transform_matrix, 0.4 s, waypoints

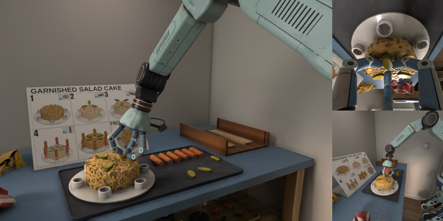R 555 181 78, 6 34 -94, -79 59 17, 22, tips 0 -20 132, 17 10 132, -14 8 130. Base. Camera -111 423 352, 85 -49 -19, -50 -87 1
matrix: -0.613 -0.788 0.056 0.555 -0.731 0.592 0.340 0.181 -0.301 0.167 -0.939 0.078; gripper: 0.022; thumb: 0.000 -0.020 0.132; index: 0.017 0.010 0.132; middle: -0.014 0.008 0.130
base: 0.000 0.000 0.000

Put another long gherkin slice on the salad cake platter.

matrix: -0.613 -0.788 0.056 0.554 -0.731 0.592 0.339 0.181 -0.301 0.167 -0.939 0.077; gripper: 0.025; thumb: 0.000 -0.023 0.132; index: 0.019 0.012 0.132; middle: -0.016 0.010 0.130
